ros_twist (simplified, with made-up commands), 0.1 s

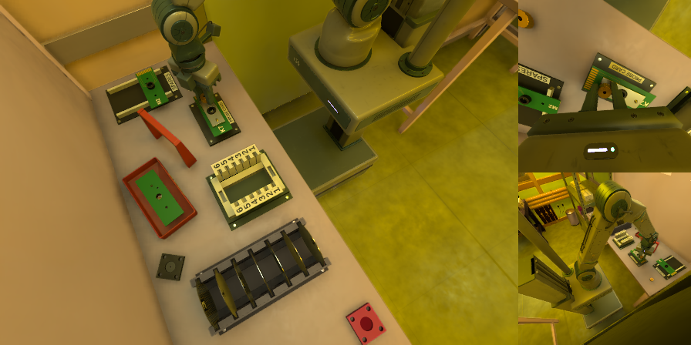R 486 -35 907, -1 -1 -100, -53 85 0, 23. Base. Camera 546 428 1440, -15 -35 -93, -88 47 -4

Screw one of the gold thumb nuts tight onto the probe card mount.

twist: {linear: {x: 0.000, y: 0.000, z: 0.000}, angular: {x: 0.03, y: -0.01, z: -1.87}}
gripper: {position: 0.000}
cmd_vel: {linear: {x: 0.000, y: 0.000}, angular: {z: 0.00}}
